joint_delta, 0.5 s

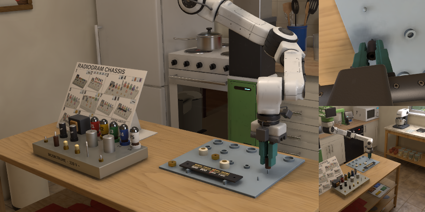R joints -103 65 96 72 -68 -77 28, 588 453 51, 0 0 -100, -1 -100 0, 17. Torso joints 518. Base. Camera 1754 1078 608, -71 -65 -27, -66 75 -5

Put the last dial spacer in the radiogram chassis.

R537527488663497422320496 T501 B500500500
